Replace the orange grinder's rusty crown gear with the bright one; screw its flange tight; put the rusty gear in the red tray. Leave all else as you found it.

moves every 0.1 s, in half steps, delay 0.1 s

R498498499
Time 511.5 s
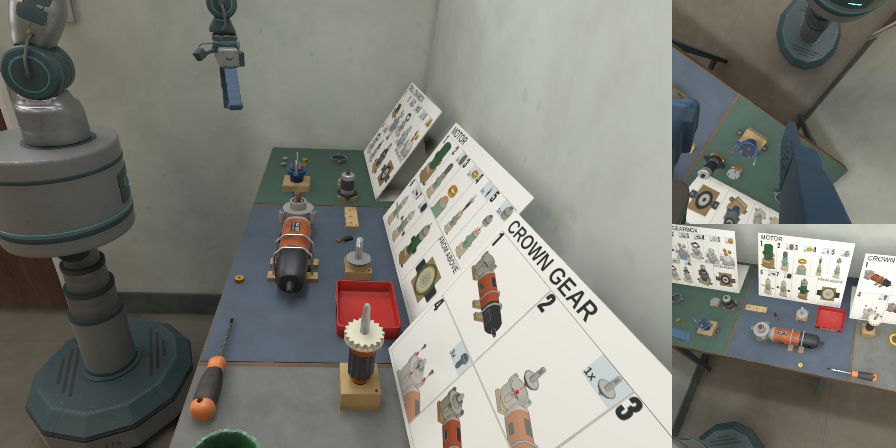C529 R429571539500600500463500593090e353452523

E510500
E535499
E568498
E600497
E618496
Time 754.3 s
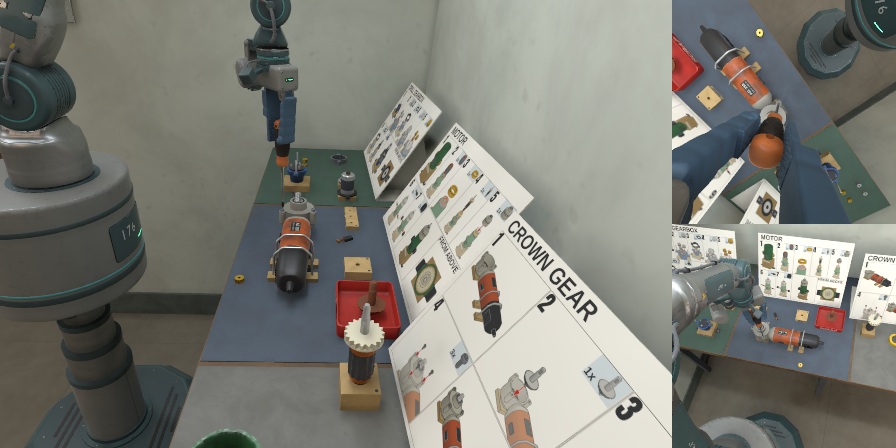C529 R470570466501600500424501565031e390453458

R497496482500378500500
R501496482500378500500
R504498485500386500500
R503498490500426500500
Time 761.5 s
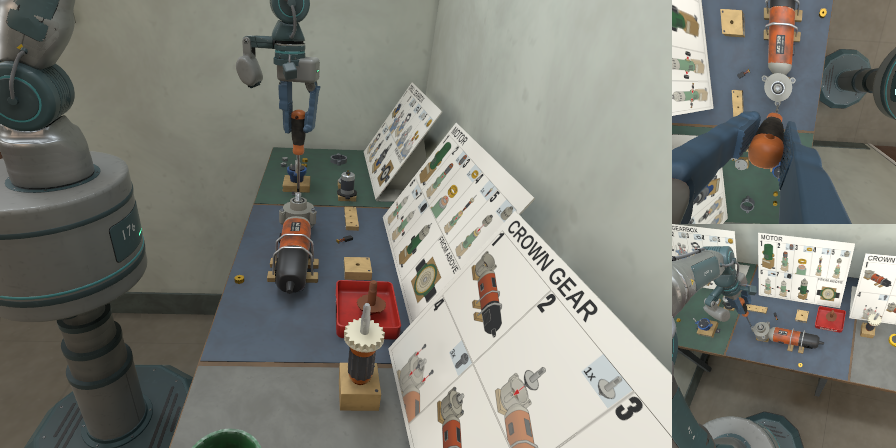C529 R478568479501600501400501500031e396456463

R505498490498428500500
hold
hold
R496498500500500500500
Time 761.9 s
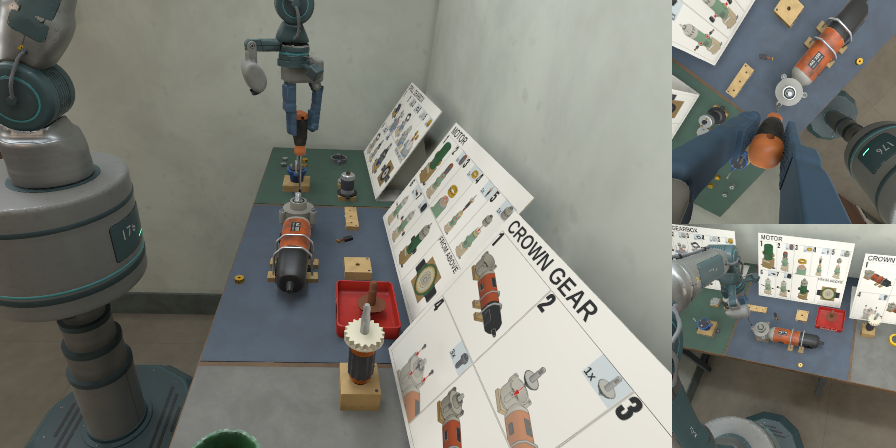C529 R479569478501600500409501459031e397457463

hold
R498498499500506500500
R494500504501546498500
R491502507501580498500
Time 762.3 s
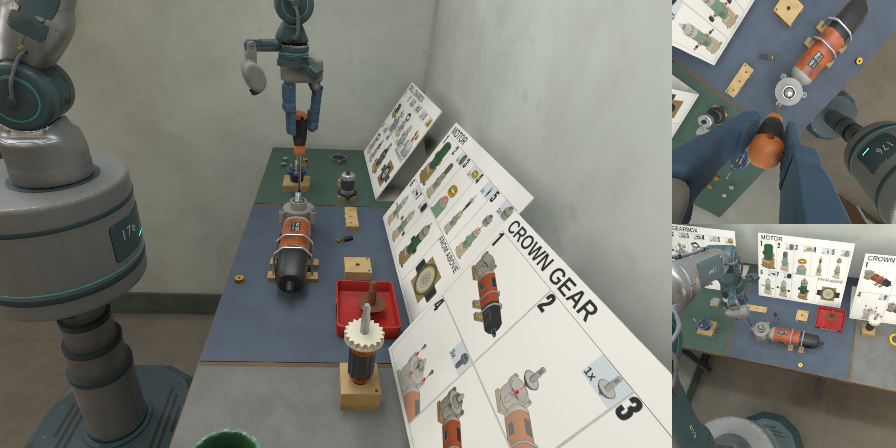C529 R479569478501600500408501460031e397457463

R490504505501564498500
R496504503502526500500
R498506500
R498508500500508500500
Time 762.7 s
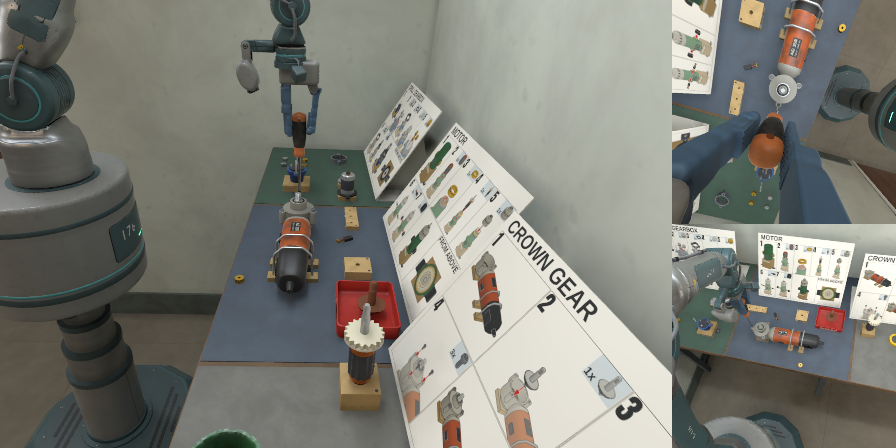C529 R478570479502600500400502498031e397457464

R498506508500548500500
R498506514500592500500
R500506516502616498500
R502506514503620497500
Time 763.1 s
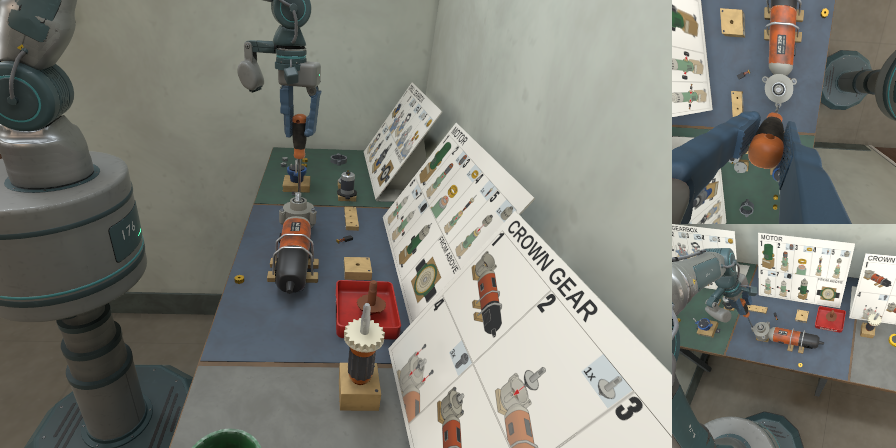C529 R478571481501600499405501531031e398457464

R507506512503622498500
R511506512503622497500
R513506509501622498500
R513506505502620496500
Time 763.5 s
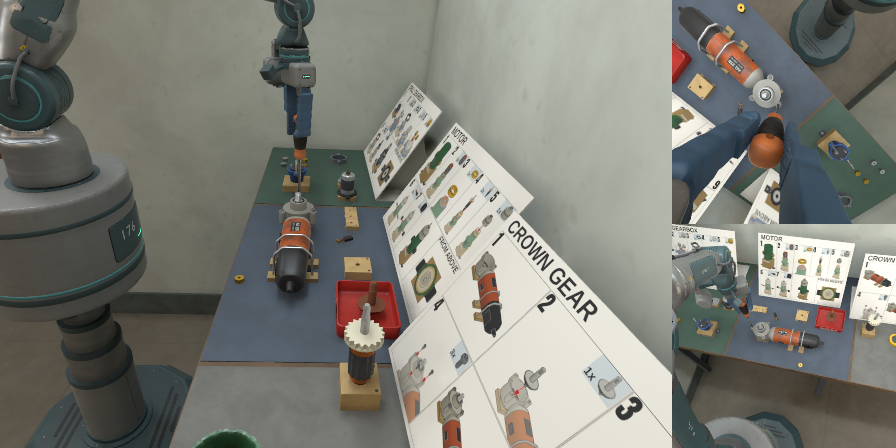C529 R479571484501600499462502592031e399458466

R514506500501622496500
R514506497500622496500
R515506494499622496500
R513506491498622496500
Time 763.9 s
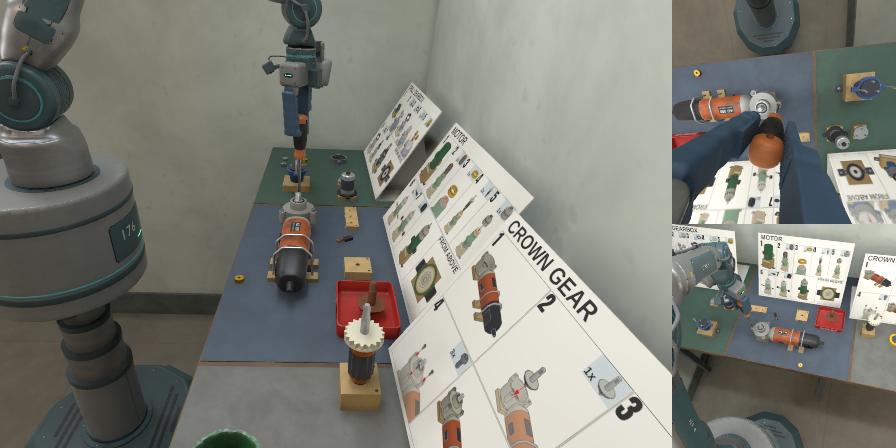C529 R483571484500600498555502584031e403460467

R510506487499622496500
R508506483500622497500
R504506482499622497500
R502506482498622500500
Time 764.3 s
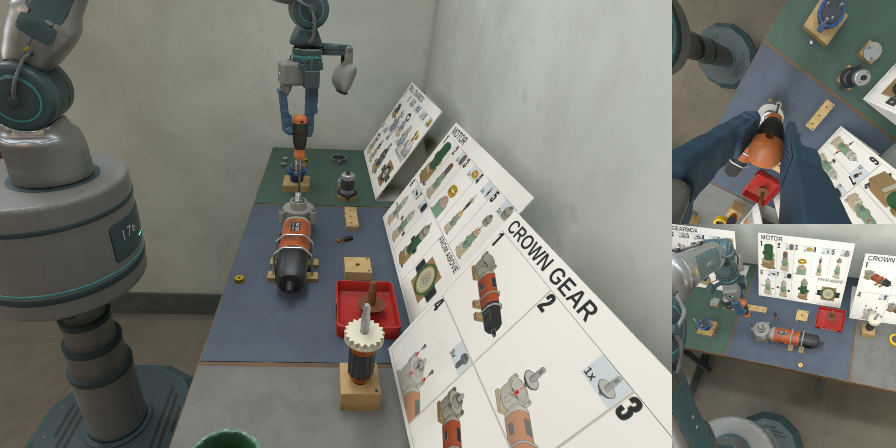C529 R485571483499600498597501523031e404461466

R498506482498620500500
R494506481498620498500
R488506483499622498500
R487504485500616500500
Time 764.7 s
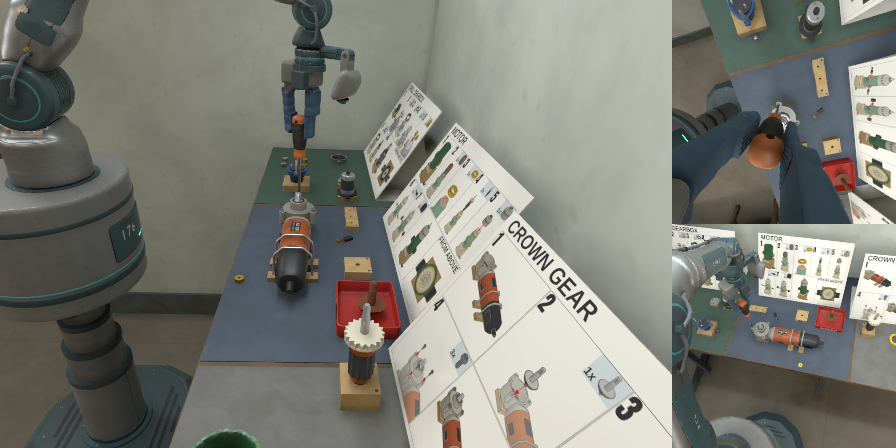C529 R486571479499600499574501433031e404461464

R489496491499574502500
R495486497499530502500
R496484500
R497488501500492500500
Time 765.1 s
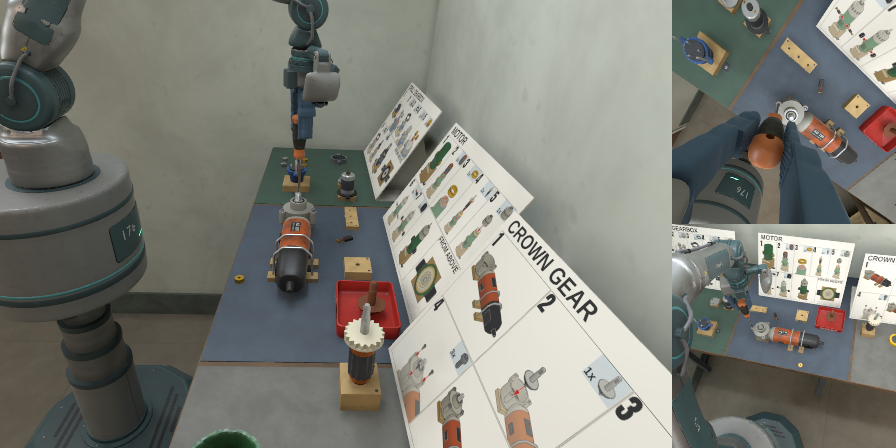C529 R485570477498600500538500407031e403460463

R501496503500450500500
R505498509500408500500
R506498513502384501500
R504496517503380500500
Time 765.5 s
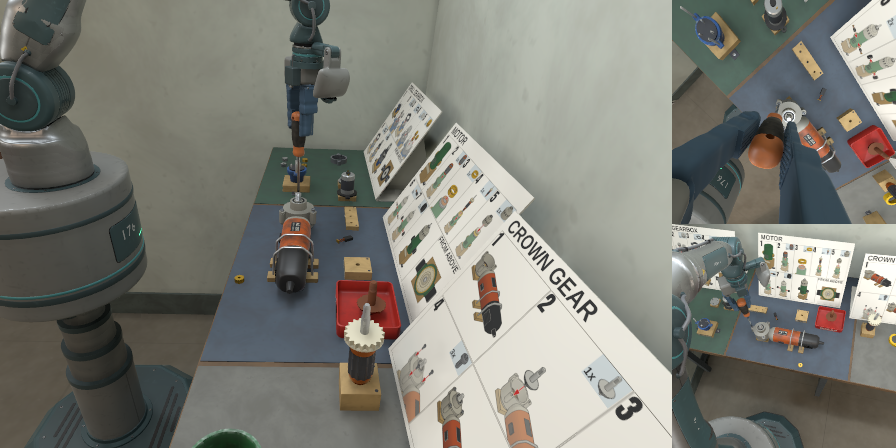C529 R485569478498600499566500425031e403460464

R499496516502378499500
R494496516502378499500
R491496514502380500500
R490498514502380500500
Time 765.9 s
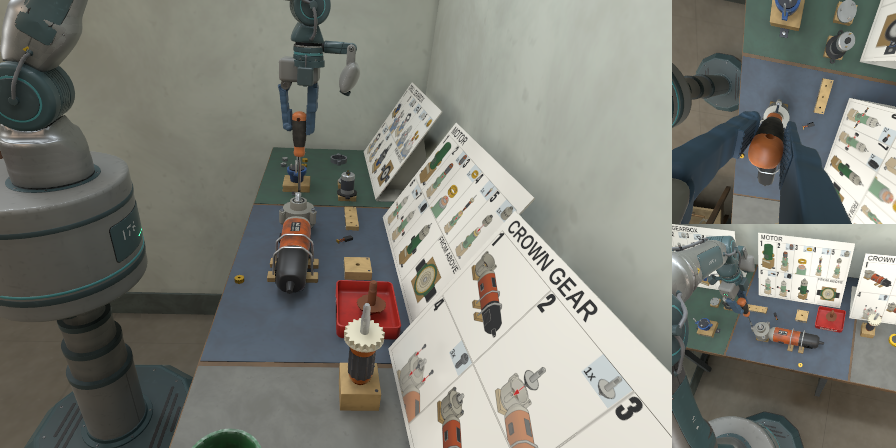C529 R485569482499600498600501502031e403460466

R487498511502378500500
R483498507499378502500
R482496504500378503500
R480496501501378502500
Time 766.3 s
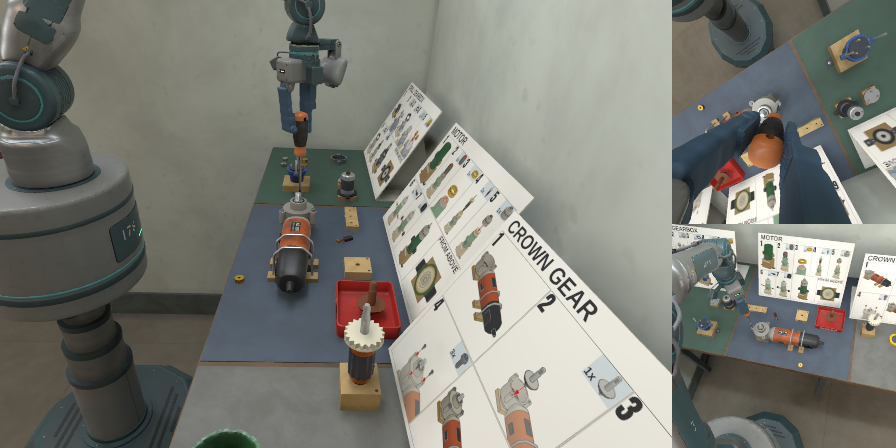C529 R483569484501600498563501578031e401459466

R480498496501378502500
R482498492500378502500
R484496490500378502500
R486498487500380502500
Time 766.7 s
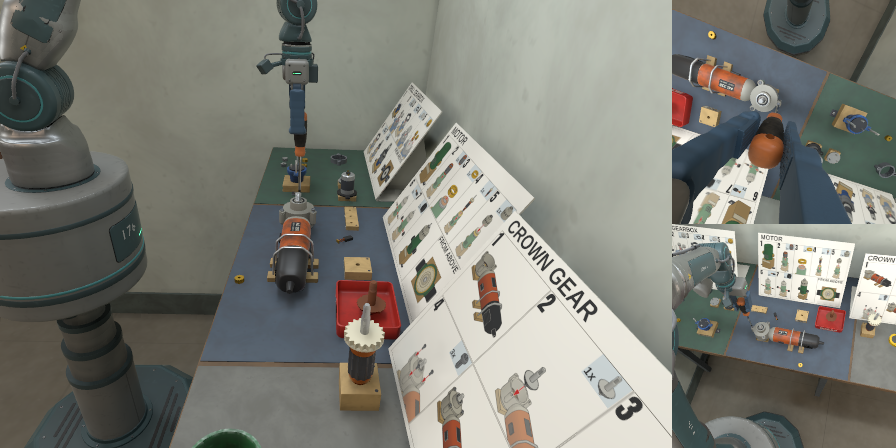C529 R480569484501600499481501598031e398458466

R489496484500380500500
R490496483500378500500
R494496481500378500500
R499498482500378500500
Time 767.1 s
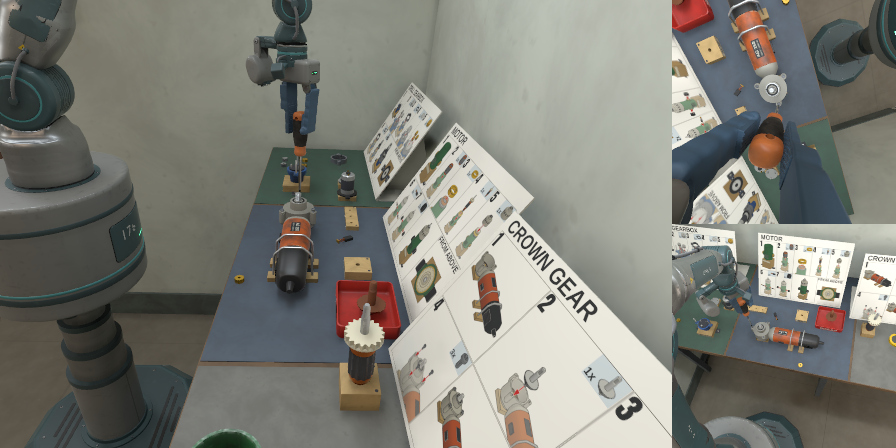C529 R478569481501600500408501539031e396456464

R505498482500378500500
R505498486498386500500
R503496490498426500500
hold
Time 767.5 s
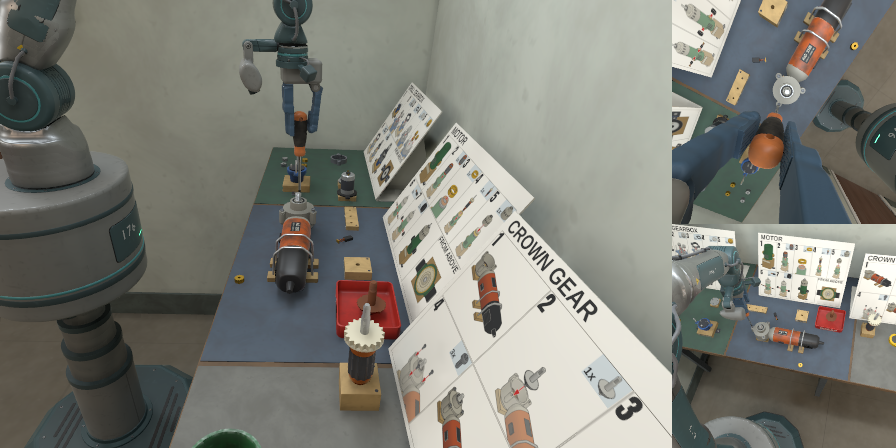C529 R479569478501600501406501466031e397457463

R498498499500496500500
hold
hold
R496500500501504498500
